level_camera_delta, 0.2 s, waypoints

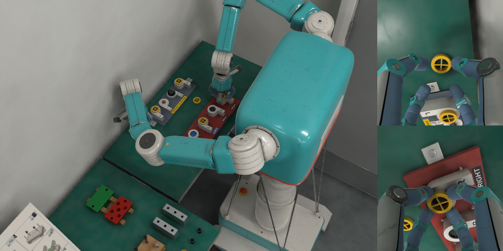R 45 1569 1202, 0 100 0, -18 0 -98, 28, tips 0 -21 123, 20 0 122, 0 21 122, -21 0 123. L -284 1569 1083, 0 100 1, -100 0 6, 40, tips 0 27 123, 27 0 123, 0 -27 123, -27 0 123. Base. Camera 2415, -5 83 56, 100 6 0

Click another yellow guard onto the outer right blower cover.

R500498500500500500502t500498500i501500500m500502500r498500500 L500500500t500500500i500500499m500500500r500500500 B500500500
